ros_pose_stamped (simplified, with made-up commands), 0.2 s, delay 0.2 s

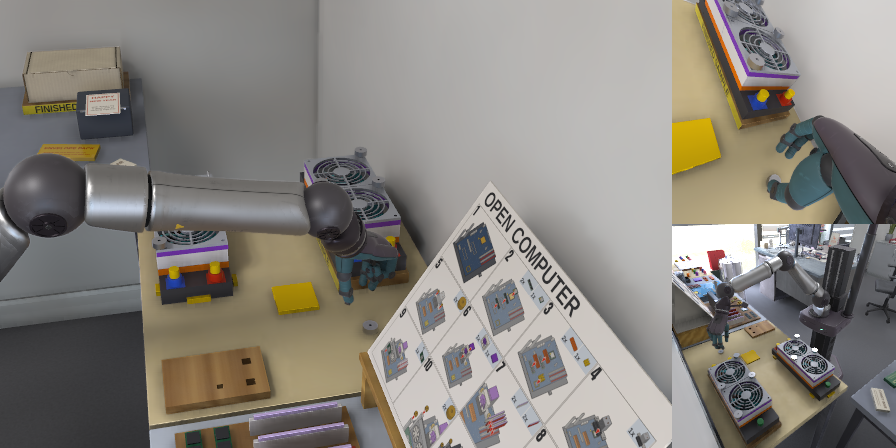R 713 -102 74, 0 0 -100, 88 48 0, 36, tips 15 21 124, 24 72 125, 6 72 125, -10 41 66, -21 39 60. Base. Camera 245 -1001 848, 36 76 -54, 91 -41 2
pose: {position: {x: 0.7130, y: -0.1024, z: 0.0744}, orientation: {x: -0.512, y: -0.859, z: 0.000, w: 0.001}}
gripper: {position: 0.0365}
thumb: {thumb_x: 0.0145, thumb_y: 0.0208, thumb_z: 0.1244}
index: {index_x: 0.0240, index_y: 0.0723, index_z: 0.1251}
middle: {middle_x: 0.0058, middle_y: 0.0724, middle_z: 0.1253}
ring: {ring_x: -0.0098, ring_y: 0.0405, ring_z: 0.0660}
little: {little_x: -0.0215, little_y: 0.0389, little_z: 0.0597}
base: {forward: 0.0000, left: 0.0000, turn_left: 0.000}

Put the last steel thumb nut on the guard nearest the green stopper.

pose: {position: {x: 0.7238, y: -0.1285, z: 0.0518}, orientation: {x: -0.432, y: -0.902, z: -0.002, w: -0.001}}
gripper: {position: 0.0369}
thumb: {thumb_x: 0.0143, thumb_y: 0.0209, thumb_z: 0.1241}
index: {index_x: 0.0241, index_y: 0.0725, index_z: 0.1253}
middle: {middle_x: 0.0060, middle_y: 0.0728, middle_z: 0.1252}
ring: {ring_x: -0.0098, ring_y: 0.0406, ring_z: 0.0654}
little: {little_x: -0.0210, little_y: 0.0391, little_z: 0.0592}
